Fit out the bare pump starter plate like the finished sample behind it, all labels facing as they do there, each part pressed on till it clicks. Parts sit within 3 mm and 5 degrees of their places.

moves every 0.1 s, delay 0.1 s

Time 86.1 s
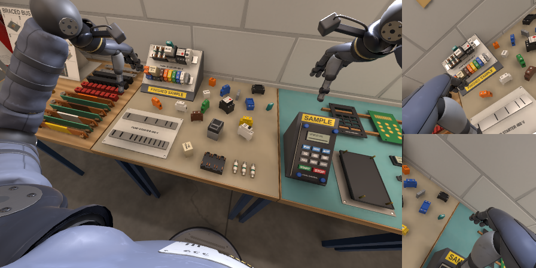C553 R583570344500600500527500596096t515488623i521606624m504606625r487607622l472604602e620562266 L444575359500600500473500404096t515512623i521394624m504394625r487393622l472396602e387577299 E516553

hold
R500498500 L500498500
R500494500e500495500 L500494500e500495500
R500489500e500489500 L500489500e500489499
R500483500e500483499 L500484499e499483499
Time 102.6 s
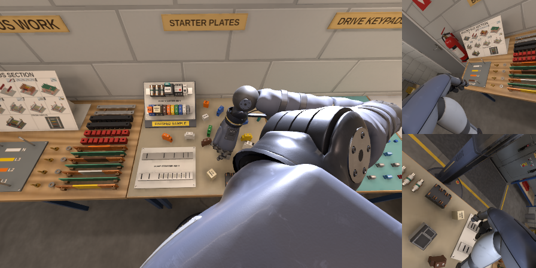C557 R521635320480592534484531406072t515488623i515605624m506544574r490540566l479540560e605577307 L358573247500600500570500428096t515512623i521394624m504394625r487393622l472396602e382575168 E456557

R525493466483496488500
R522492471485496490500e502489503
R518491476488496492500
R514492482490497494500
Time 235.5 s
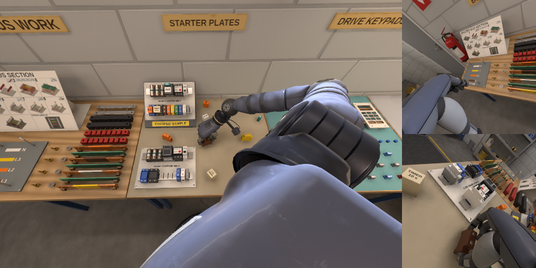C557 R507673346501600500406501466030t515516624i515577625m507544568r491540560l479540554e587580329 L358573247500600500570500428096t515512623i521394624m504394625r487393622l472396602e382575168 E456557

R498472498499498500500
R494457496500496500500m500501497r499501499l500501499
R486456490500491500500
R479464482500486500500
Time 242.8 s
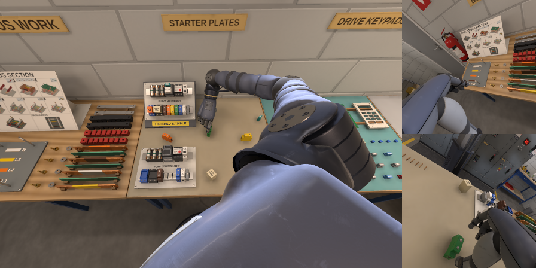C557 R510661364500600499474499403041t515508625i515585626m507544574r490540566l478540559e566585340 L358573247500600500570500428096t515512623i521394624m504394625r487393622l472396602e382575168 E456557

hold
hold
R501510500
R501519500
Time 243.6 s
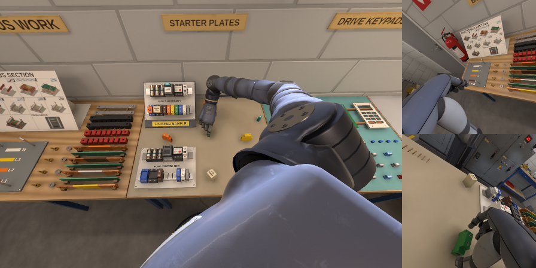C557 R511670364500600500473500404041t515509625i515585626m507544574r490540566l478540559e563589339 L358573247500600500570500428096t515512623i521394624m504394625r487393622l472396602e382575168 E456557

R500505500t500503500i500496500
R500502500t500503500i500495500
R500501500t500503500i500495500
Rt500503500i500498500
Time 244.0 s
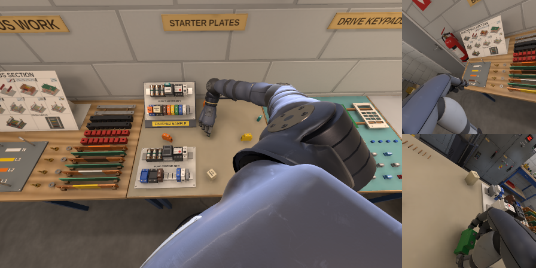C557 R511673364500600500473500404035t515512625i515580626m507544574r490540566l478540559e562591338 L358573247500600500570500428096t515512623i521394624m504394625r487393622l472396602e382575168 E456557

Rt500500499i500498500
Rt501506499i501492499r500500499l501500499
R500499500t501513499i502486498m500500497r500500497l501500497
R500494499500499500500t501518498i502483497
R498487497m500500497r500500497
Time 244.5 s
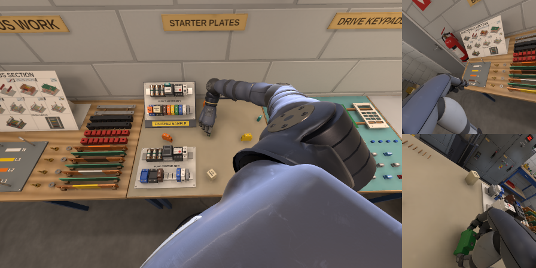C557 R511672364500600500474500404031t515514624i515576625m507544572r490540564l479540558e562591338 L358573247500600500570500428096t515512623i521394624m504394625r487393622l472396602e382575168 E456557

R492475488500498500500t501519497i502481496m500500497r500500497l500500498
R485465477500497500500m500500497l500500498
R479466468500496500500m500500497r500500497l501501498
R474473462500495500500m500500497r500500497l501501498e504492503
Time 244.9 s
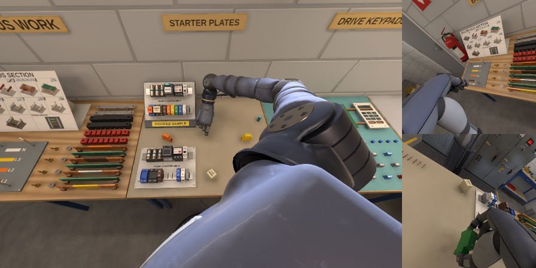C557 R507661357500600500477500403031t515514624i515576625m507544568r490540561l479540555e566587339 L358573247500600500570500428096t515512623i521394624m504394625r487393622l472396602e382575168 E456557

R472480459499494500500
R470483458499494500500m500500497r500501498l500500498
R470487456499494500500
R471488456500494500500
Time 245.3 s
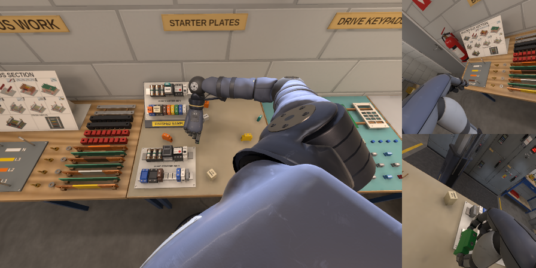C557 R495653340500600500485500401031t515514624i515576625m507544565r491540558l479541553e566586340 L358573247500600500570500428096t515512623i521394624m504394625r487393622l472396602e382575168 E456557

R471489456500494500500m500501498r499501499l500501499
R470490456500494500500
R469493456499494500500
R470498457499494500500r500501499l500501499
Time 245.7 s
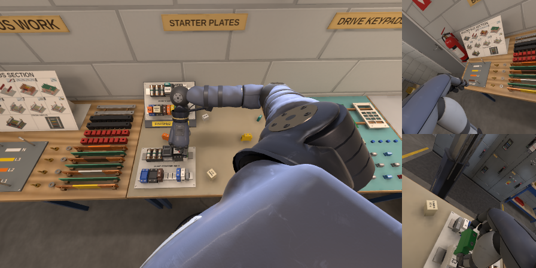C557 R482648321501600501495501400031t515514624i515576625m507545563r490541557l479541552e558591339 L358573247500600500570500428096t515512623i521394624m504394625r487393622l472396602e382575168 E456557

R473507461499495501500
R478515466500495501500
R486519478
R494519490500499500500
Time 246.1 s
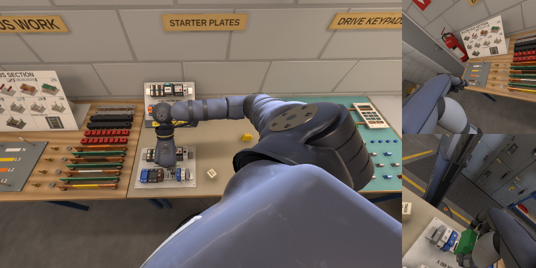C557 R471652306500600500502500400031t515514624i515576625m507545563r490542556l478542551e546599337 L358573247500600500570500428096t515512623i521394624m504394625r487393622l472396602e382575168 E456557

R499512497
hold
R500500501
hold
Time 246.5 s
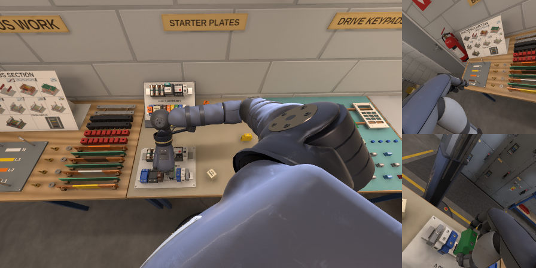C557 R470656304500600500502500400031t515514624i515576625m507545563r490542556l478542551e543601335 L358573247500600500570500428096t515512623i521394624m504394625r487393622l472396602e382575168 E456557

R500501500
R500507499
R500513499500501501500
R500517499
R501517500
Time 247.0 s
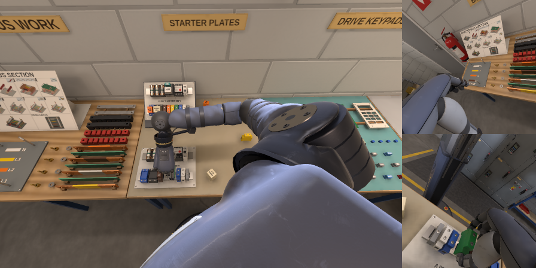C557 R470659304500600500502500400031t515514624i515576625m507545563r490542556l478542551e544602334 L358573247500600500570500428096t515512623i521394624m504394625r487393622l472396602e382575168 E456557

R500517500
R500516500
R500514499
R500511500
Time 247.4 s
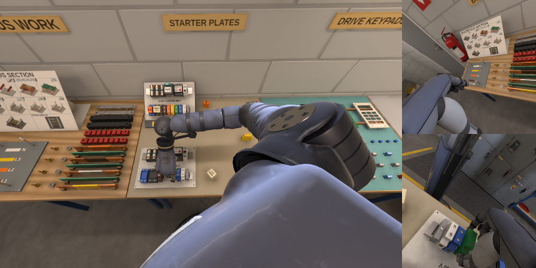C557 R470667304499600500501500400031t515514624i515576625m507545563r490542556l478542551e543605332 L358573247500600500570500428096t515512623i521394624m504394625r487393622l472396602e382575168 E456557

R500508500
R501507500
R501504500
R501504500
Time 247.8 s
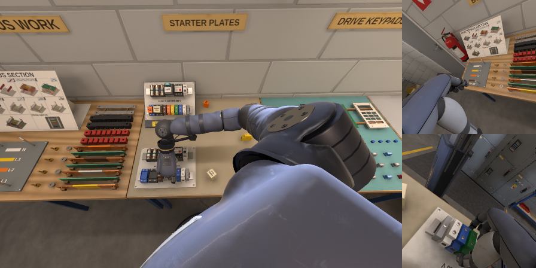C557 R470670304499600500501500400031t515514624i515576625m507545563r490542556l478542551e543606331 L358573247500600500570500428096t515512623i521394624m504394625r487393622l472396602e382575168 E456557

hold
hold
R501506501t503523496i502479495r500501500
R501509501t504534491i504468490m500500501l500499500
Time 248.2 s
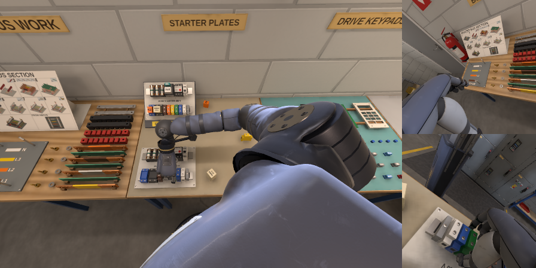C557 R470670304499600500501500400031t515514624i515575625m507545563r490542556l478542551e543606331 L358573247500600500570500428096t515512623i521394624m504394625r487393622l472396602e382575168 E456557

R502512500t504536490i504467489
R502514501t502535490i504466489
R502514501i505466489m500500499
hold
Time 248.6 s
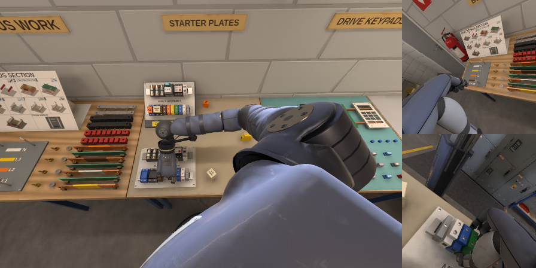C557 R470671304499600500502500400030t515515624i514575625m507545563r490543556l478541551e542606332 L358573247500600500570500428096t515512623i521394624m504394625r487393622l472396602e382576168 E456557

hold
R501506501t502527495i504474494e499499501
R500500501t500509499i501491499
R500499501t500499500i500501500
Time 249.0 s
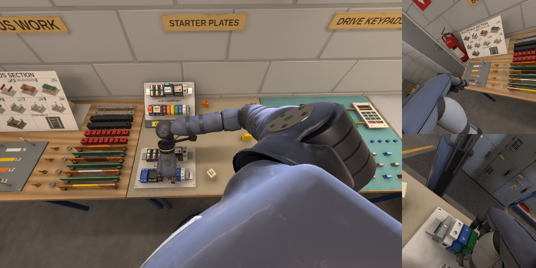C557 R470671304499600500502500400031t515514624i514575625m507545562r490543556l478541551e542606332 L358573247500600500570500428096t515512623i521394624m504394625r487393622l472396602e382576168 E456557

R500498501t500498500i500502500
R500491501t500497500i500502500
R501481500t500496500i500503500
R505466500500498500500i501505500m500499505r500498503l500500503
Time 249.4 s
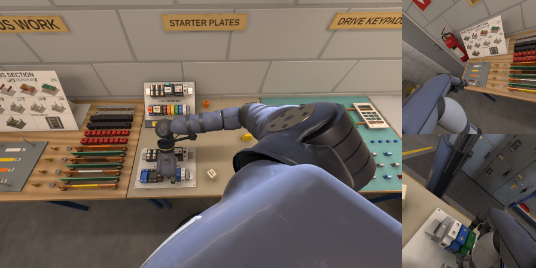C557 R470668304499600500502500400035t515511624i514578625m507545562r490543556l478541551e543605332 L358573247500600500570500428096t515512623i521394624m504394625r487393622l472396602e382575168 E456557

R512457500500495500500t500499500i501505500m500498507r500497504l500499503
R524463501500489500500i501503500m500499508r500498506l501498506
R537478501500484499500t500506500i501495500m500500508r500499507l501498507
R543493500500481499500t500507501r500500506l501499505
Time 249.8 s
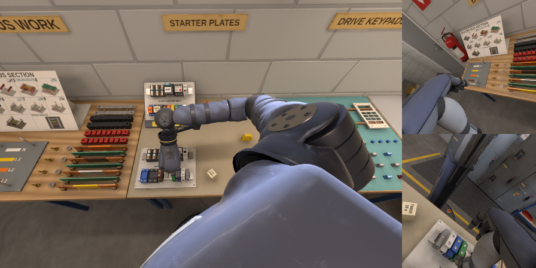C557 R478653304499600500513501401039t515510624i515583625m507543570r490540561l478540556e547599336 L358573247500600500570500428096t515512623i521394624m504394625r487393622l472396602e382575168 E456557

R544503500499481499500i500495500
R544510500499481499500t500504500i500497500
R543513501500481499500t500506499i500493499m500500499r500500499
R540514501500482499500t500501500i500499500m499500500r499500500
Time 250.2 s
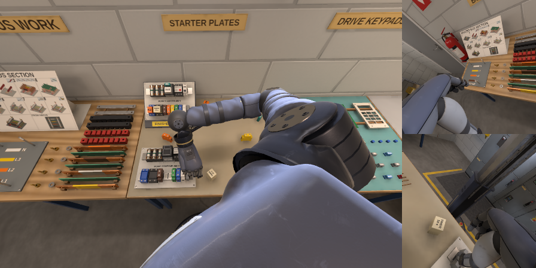C557 R496655304499600500540500408028t515517624i515577625m507544574r490540566l479539559e557594337 L358573247500600500570500428096t515512623i521394624m504394625r487393622l472396602e382575168 E456557

R537514500500484500500t500508499i500492499m500500499r500500499
R528515500500488500500t500499501i500502501m500500501r500500501
R519513500500491499500
R509508501
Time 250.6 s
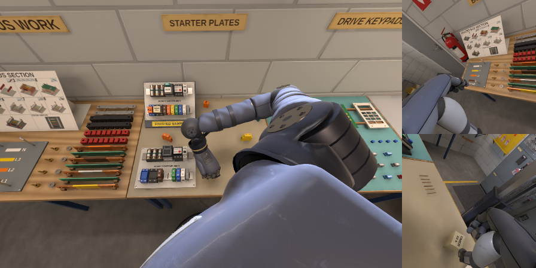C557 R510661304499600500558500419022t515521624i515573625m506544574r490540566l479539559e565591337 L358573247500600500570500428096t515512623i521394624m504394625r487393622l472396602e382575168 E456557

R503503500t500498500
hold
hold
R499510500
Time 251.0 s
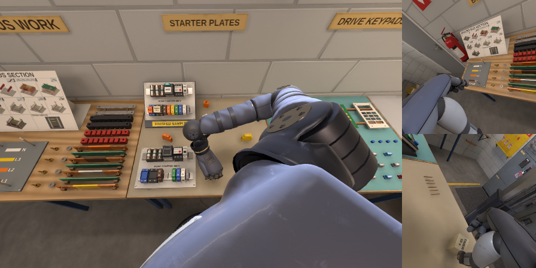C557 R512662305500600500560500420026t515518625i515575626m506544575r490540566l479539559e566591336 L358573247500600500570500428096t515512623i521394624m504394625r487393622l472396602e382575168 E456557

R499519500500500501500t500505500i500496500
R499517500t500506500i500495500
R499509500t500506500i500495500
R500505500t500505500i500495500
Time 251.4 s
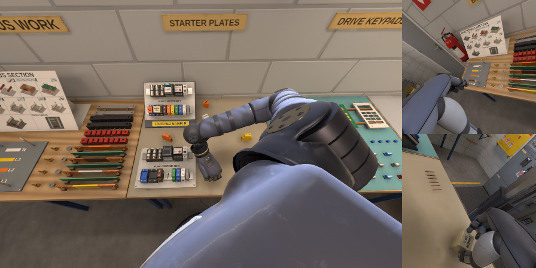C557 R511668305500600500560500420020t515523625i516571626m506544575r490540566l479539559e565593335 L358573247500600500570500428096t515512623i521394624m504394625r487393622l472396602e382575168 E456557

Rt500505500i500495500
R500501500t500501500i500498500
R500501500t501507498i501493498m500500498r500500499l500500499
Rt501514496i501486496m500500497r500500497l500500497
Rt501518495i502483495m500500497l501500497
R500499500m500500497r500500497
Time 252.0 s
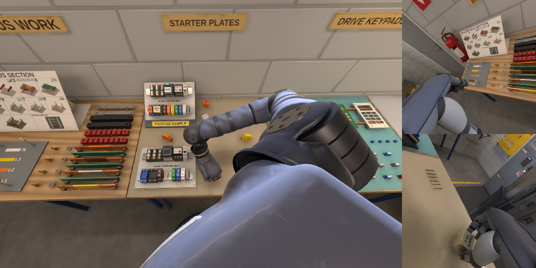C557 R511669305499600500560500420016t515525624i515568625m506544573r490540565l479539558e565594335 L358573247500600500570500428096t515512623i521394624m504394625r487393622l472396602e382575168 E456557

R500495500i502483495m500500497r500500497l501501498
R498488500500502500500m500500497l500500498
R492478500500508500500m500500497r500500497l500500498
R486471500500514500500m500500497r500500497l500500498
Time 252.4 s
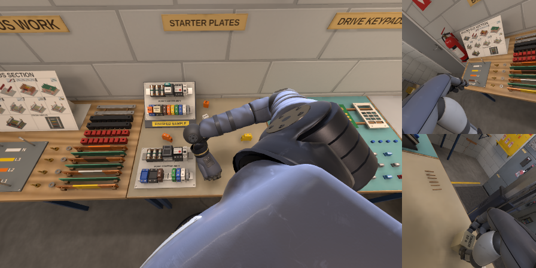C557 R511667304499600500559500420016t515526624i515568625m507544569r490540562l479540555e565593335 L358573247500600500570500428096t515512623i521394624m504394625r487393622l472396602e382575168 E456557

R482473500500518500500
R481480499500519500500m500500497r500501497l500501498
R481487499500519500500
R481490500500518500500m500500497l500501498
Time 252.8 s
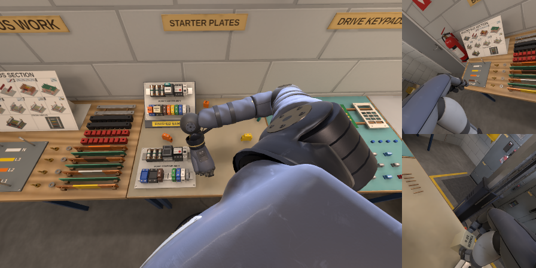C557 R504656304499600500539500408016t515526624i515568625m507544566r490540559l479540553e566591337 L358573247500600500570500428096t515512623i521394624m504394625r487393622l472396602e382575168 E456557

R481491500500518500500
R481492500500519500500m500501498r499501499l500501499
R482494499500519500500
R482495500500518500500
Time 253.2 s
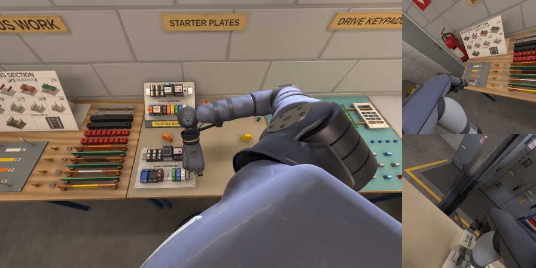C557 R496652304500600500512500401016t515526624i515568625m507544563r490541557l478541551e565591337 L358573247500600500570500428096t515512623i521394624m504394625r487393622l472396602e382575168 E456557

R482495500500518500500r500502499
R482495500500519500500
R482495499500519501500
R481495500500518501500e500499501
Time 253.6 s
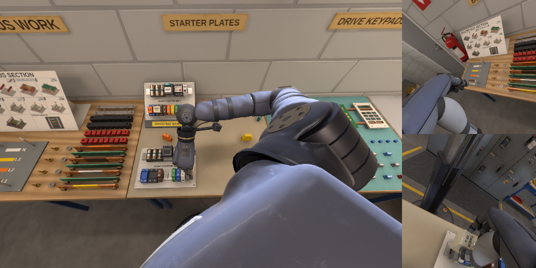C557 R488650304501600500485500401016t515526624i515568625m507545562r490543556l478542551e565592336 L358573247500600500570500428096t515512623i521394624m504394625r487393622l472396602e382575168 E456557

R481495499500518500500
R481495500500518500500
R482495500500519501500
R482496499500519501500
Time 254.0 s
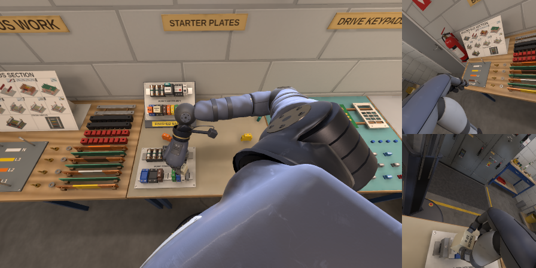C557 R480648304500600500459500409016t515526624i515568625m507545562r490543556l478542551e564592336 L358573247500600500570500428096t515512623i521394624m504394625r487393622l472396602e382575168 E456557

R482496499500518500500
R481495499500518500500
R481495500500519500500
R482496500500519500500
